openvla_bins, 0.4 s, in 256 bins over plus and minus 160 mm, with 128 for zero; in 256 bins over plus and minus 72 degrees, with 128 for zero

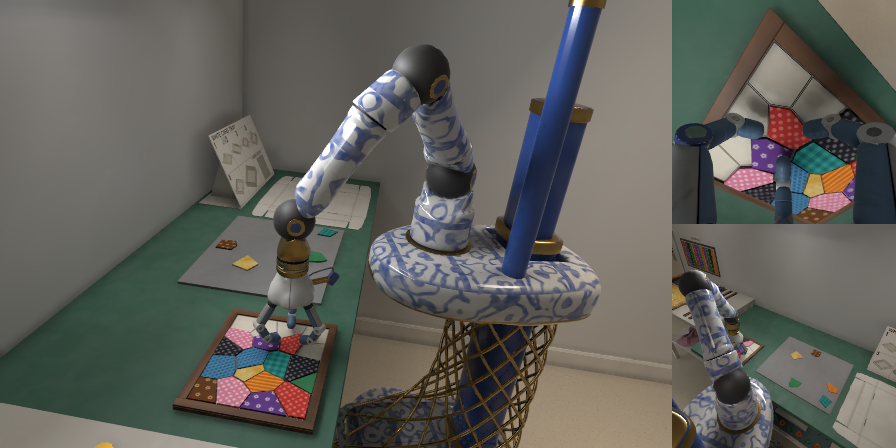R -92 224 898, -7 92 39, 0 39 -92, 46, tips 0 -32 133, 27 15 133, -26 14 133. Base. Camera 594, 9 -91 -40

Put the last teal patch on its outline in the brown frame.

136 92 173 126 159 141 88 128 128 129 128 128 128 128 128 128 128 128 128
